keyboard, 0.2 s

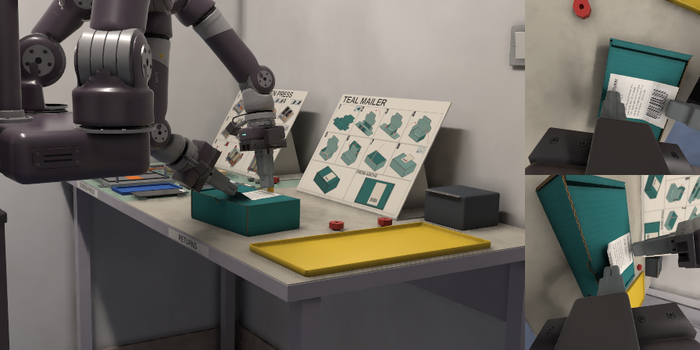R -67 265 1521, 67 56 49, 45 -83 33, 0. L 13 262 1587, 11 98 -17, -80 -2 -60, 0. Base. Camera 352, 0 15 99, 100 -1 0

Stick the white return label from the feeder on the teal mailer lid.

R> r3 z12 L> d1 f9
